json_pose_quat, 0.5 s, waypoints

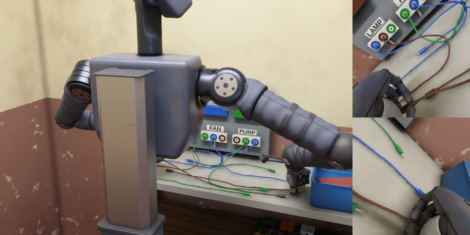R 398 -399 -4, 3 -9 -100, 100 -5 4, 0, tips 17 38 104, 19 57 107, 6 43 68, -10 40 60, -21 39 55. L 398 128 48, 3 8 -100, -100 7 -3, 0, tips 17 -37 105, 19 -57 107, 7 -44 63, -10 -43 56, -22 -42 51. Base. Camera -971 -456 673, 90 34 -28, 35 -94 -2
{"right": {"position": [0.398, -0.399, -0.004], "rotation": [0.042, 0.723, 0.689, -0.018], "gripper": 0.000, "thumb": [0.017, 0.038, 0.104], "index": [0.019, 0.057, 0.107], "middle": [0.006, 0.043, 0.068], "ring": [-0.010, 0.040, 0.060], "little": [-0.021, 0.039, 0.055]}, "left": {"position": [0.398, 0.128, 0.048], "rotation": [0.041, -0.681, 0.731, 0.020], "gripper": 0.000, "thumb": [0.017, -0.037, 0.105], "index": [0.019, -0.057, 0.107], "middle": [0.007, -0.044, 0.063], "ring": [-0.010, -0.043, 0.056], "little": [-0.022, -0.042, 0.051]}, "base": [0.000, 0.000, 0.000]}

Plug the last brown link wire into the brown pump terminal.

{"right": {"position": [0.403, -0.400, 0.043], "rotation": [0.041, 0.723, 0.689, -0.019], "thumb": [0.020, 0.057, 0.092], "index": [0.023, 0.037, 0.093], "middle": [0.007, 0.043, 0.064], "ring": [-0.010, 0.041, 0.057], "little": [-0.021, 0.040, 0.052]}, "left": {"rotation": [0.045, -0.677, 0.734, 0.018], "thumb": [0.021, -0.057, 0.092], "index": [0.024, -0.036, 0.092], "middle": [0.007, -0.045, 0.063], "ring": [-0.011, -0.043, 0.056], "little": [-0.021, -0.042, 0.051]}, "base": [0.000, 0.000, -0.001]}
